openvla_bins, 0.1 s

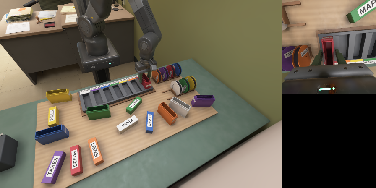R 21 -87 756, -5 66 75, -90 30 -32, 43. Base. Camera 575, 4 -66 -75

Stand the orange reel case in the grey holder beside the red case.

128 126 125 128 128 128 100 128 128 128
